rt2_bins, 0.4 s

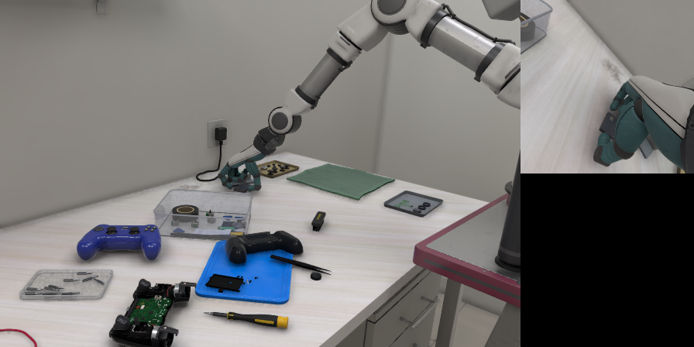R 960 115 1, 0 0 -100, 86 51 0, 27, tips 16 17 107, 16 76 108, 6 43 74, -10 40 65. Camera 69 891 427, 69 -66 -30, -68 -73 4

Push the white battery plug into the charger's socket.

0 128 128 136 128 128 128 181 128 128 128 128 128 128 128 128 128 128 128 128
